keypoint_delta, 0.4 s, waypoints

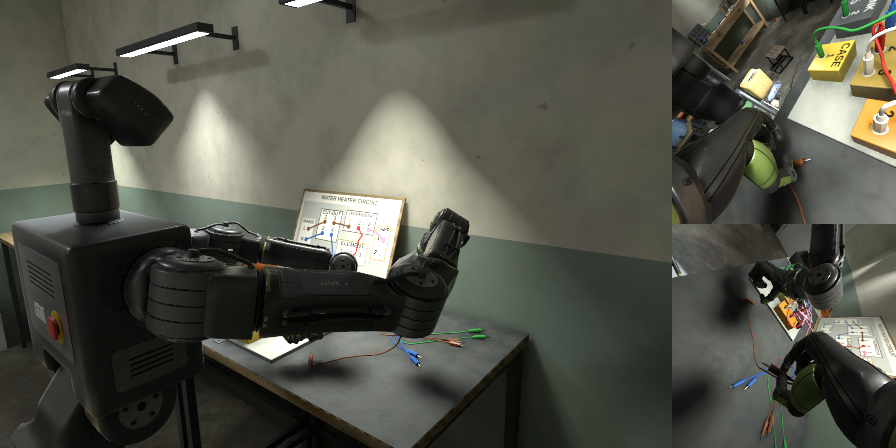R 158 401 986, 15 97 22, -84 1 54, 1, tips 18 33 107, 19 53 110, 7 45 63, -10 43 56, -22 42 51. L -97 518 1021, 0 100 1, 96 0 26, 12, tips 17 -28 106, 17 -66 108, 6 -44 74, -10 -41 66, -21 -39 59. Base. Camera 564, -1 21 98, 100 4 0

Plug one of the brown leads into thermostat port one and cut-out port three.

R494500506495501502502501497t501509495i503486490m500499500r500500500l500500500 L493500502495499500504499501t500500500i499499499m500501500r500500499l500500499 B502499495
